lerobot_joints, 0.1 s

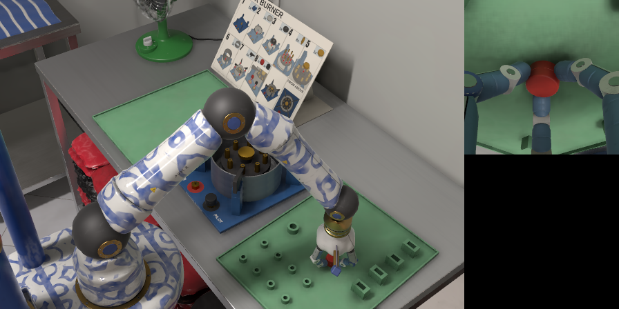R joints 8 47 -21 97 40 38 -163, 545 -178 23, 15 9 -98, -32 95 4, 26, tips 0 -20 146, 18 11 146, -18 10 146. Torso joints 584. Base. Camera -149 -734 1175, 42 59 -69, 82 -58 0
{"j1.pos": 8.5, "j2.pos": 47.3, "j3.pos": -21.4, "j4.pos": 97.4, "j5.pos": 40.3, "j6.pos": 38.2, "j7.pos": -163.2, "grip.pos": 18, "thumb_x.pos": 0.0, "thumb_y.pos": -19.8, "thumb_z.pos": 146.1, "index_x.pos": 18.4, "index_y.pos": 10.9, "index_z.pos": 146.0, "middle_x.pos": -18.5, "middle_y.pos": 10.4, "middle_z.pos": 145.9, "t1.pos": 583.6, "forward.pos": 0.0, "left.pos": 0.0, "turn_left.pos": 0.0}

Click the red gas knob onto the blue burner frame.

{"j1.pos": 8.5, "j2.pos": 47.3, "j3.pos": -21.4, "j4.pos": 97.4, "j5.pos": 40.3, "j6.pos": 38.2, "j7.pos": -163.2, "grip.pos": 7, "thumb_x.pos": 0.0, "thumb_y.pos": 5.2, "thumb_z.pos": 131.8, "index_x.pos": -12.6, "index_y.pos": -7.6, "index_z.pos": 123.9, "middle_x.pos": 11.9, "middle_y.pos": -6.8, "middle_z.pos": 124.6, "t1.pos": 583.6, "forward.pos": 0.0, "left.pos": -0.2, "turn_left.pos": 0.0}
